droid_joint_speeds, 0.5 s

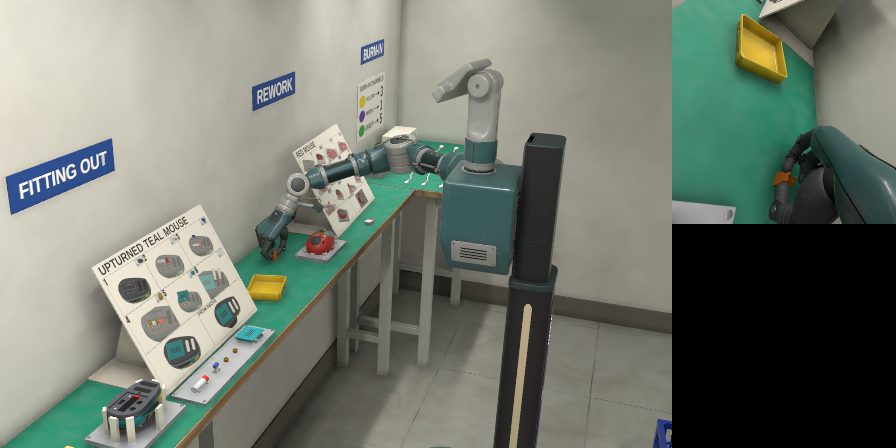R joints 88 40 -105 72 115 -45 -52, 648 -143 787, 10 -10 -99, 34 94 -6, 5, tips 18 33 106, 19 60 108, 6 45 63, -10 43 56, -22 42 51. Torso joints 588. Base. Camera -220 1731 1656, 32 -88 -35, -94 -34 1

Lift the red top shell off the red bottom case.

[0.01, 0.01, 0.00, 0.01, 0.00, 0.00, 0.01, 0.85, 0.000, -0.011, 0.001, -0.002, 0.014, 0.000, 0.000, -0.004, 0.014, 0.000, -0.002, 0.009, -0.001, -0.002, 0.006, 0.000, 0.000, 0.000, 0.000]
